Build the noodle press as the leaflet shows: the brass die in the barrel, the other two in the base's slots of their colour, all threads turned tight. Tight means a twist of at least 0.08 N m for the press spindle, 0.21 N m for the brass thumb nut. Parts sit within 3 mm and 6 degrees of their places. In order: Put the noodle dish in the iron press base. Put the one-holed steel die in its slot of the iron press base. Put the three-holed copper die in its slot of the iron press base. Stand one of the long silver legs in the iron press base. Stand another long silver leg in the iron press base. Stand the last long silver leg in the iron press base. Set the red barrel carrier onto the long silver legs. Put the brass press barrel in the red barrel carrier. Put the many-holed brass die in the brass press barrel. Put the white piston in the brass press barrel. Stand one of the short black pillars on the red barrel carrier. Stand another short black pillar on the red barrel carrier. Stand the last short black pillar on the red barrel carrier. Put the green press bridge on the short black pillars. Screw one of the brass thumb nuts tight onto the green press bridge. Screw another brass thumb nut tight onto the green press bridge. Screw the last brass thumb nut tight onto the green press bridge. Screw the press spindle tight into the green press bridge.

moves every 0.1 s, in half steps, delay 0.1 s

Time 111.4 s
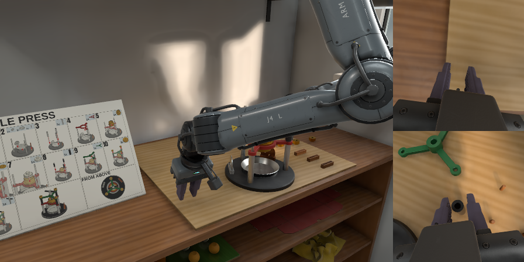C522 R552614530438571535549500587022e666536497 L493614427484593533590500544028e570529368

hold
R500496500
R500474498
R501448494
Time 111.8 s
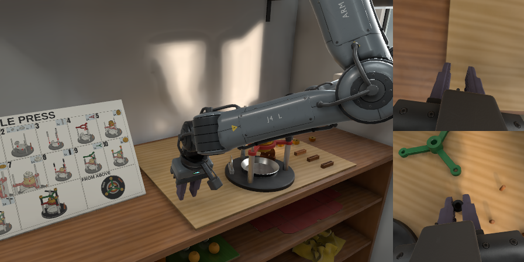C522 R552613529438571535549500587016e667536497 L493614427484593533590500544028e570529368

R504426472
R508414449e539490498
R512416425e538492492
R514422411
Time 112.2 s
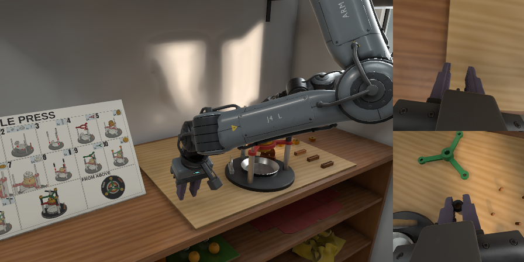C522 R554596522438571535549500587016e673534497 L493614427484593533590500544028e570529368

R513426405
R509428404
R501430403
R493434400
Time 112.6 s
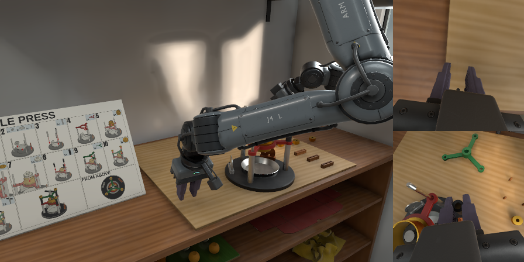C522 R556580501438571534549500587016e678534491 L493614427484593533590500544028e570529368

R482440398
R470444396
R458450396e411526381
R449456397e424508336
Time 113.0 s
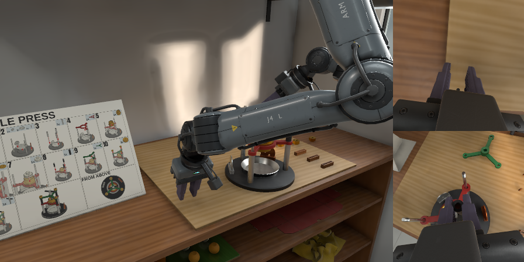C522 R552567478438571534548501588016e667540478 L493614427484593533590500544028e570529368

R449460401e443484321
R455464414e456466339
R467488440e479468391
R481510467e497478441
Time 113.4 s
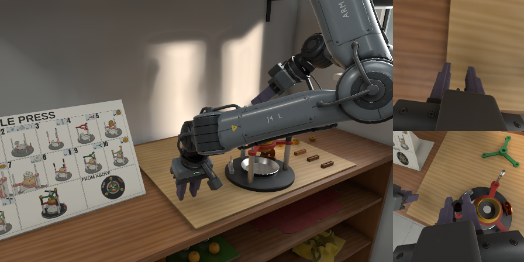C522 R542559458438571534549500587016e653538442 L493614427484593533590500544028e570529368

R492512485e504490476
hold
hold
hold
hold
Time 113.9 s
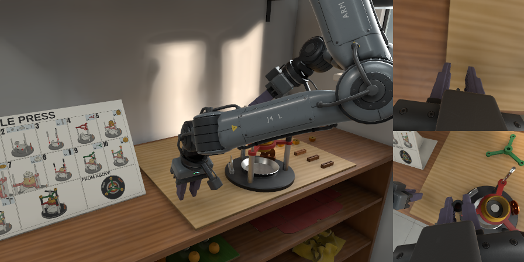C522 R540561455438571535549500587016e653535434 L493614427484593533590500544028e570529368

R500508502505500509500
R500514502508500515500
R502520500506500513500
R500524500
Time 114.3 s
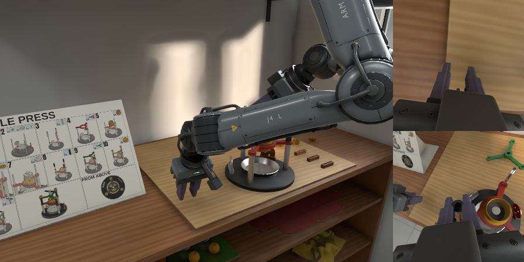C522 R540563455434565537549500587016e657536438 L493614427484593533590500544028e570529368

R498534500
R500548502
R500566500
R500584500
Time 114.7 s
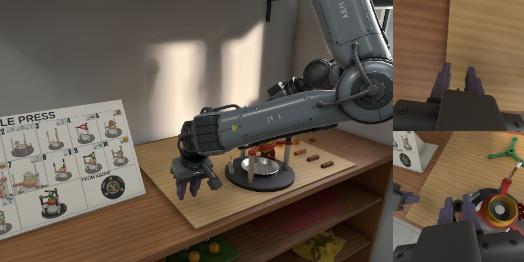C522 R540571455433564538549501587016e659537441 L493614427484593533590500544028e570529368

R502574498
R504550499
R504528499 L500500500
hold
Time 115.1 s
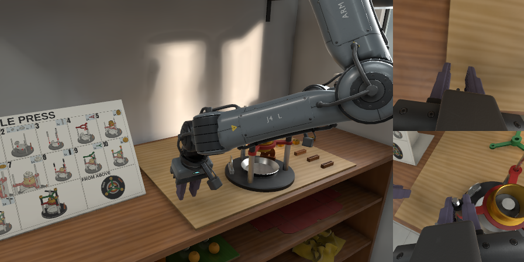C522 R540584456432563538549500587016e660538444 L493614427484593533590500544028e570529368

hold
R504506499500500498514
hold
hold
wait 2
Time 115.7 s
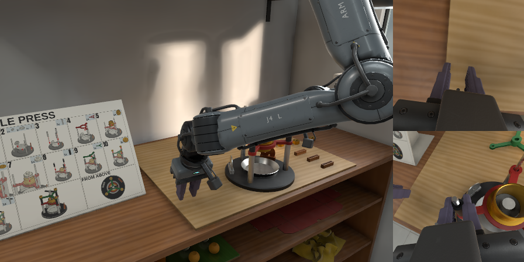C522 R540585455433563538549500587024e660538444 L493614427484593533590500544028e570529368

hold
R502496498
R518484489
R535470483
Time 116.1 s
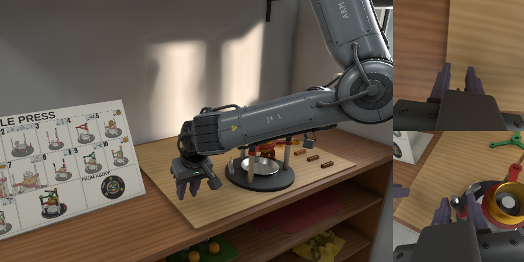C522 R540585455433564538549500587030e660538444 L493614427484593533590500544028e570529368

R549464498495500493500e536494500
R555466523490500484500e533494507
R552482567487500478500e523500522
R544500604486502475500
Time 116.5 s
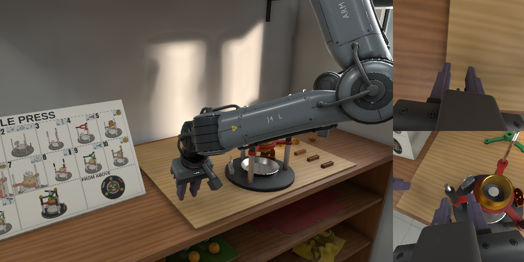C522 R550578455436569535549501587030e668536444 L493614427484593533590500544028e570529368

R540506622486502475500
R542506620486500475500
R548510617486500475500
R555516614486502475500
